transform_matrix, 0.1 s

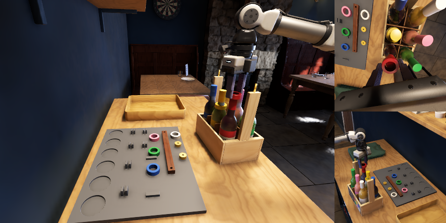R 487 -500 260, -1 0 -100, -91 -40 1, 43. Base. Camera 809 -4 427, -17 -90 -40, -98 18 2
matrix: 0.404 -0.915 -0.008 0.487 -0.915 -0.404 0.000 -0.500 -0.003 0.008 -1.000 0.260; gripper: 0.043
base: 0.000 0.000 0.000

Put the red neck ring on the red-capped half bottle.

matrix: 0.404 -0.915 -0.009 0.487 -0.915 -0.404 0.000 -0.500 -0.004 0.008 -1.000 0.239; gripper: 0.036
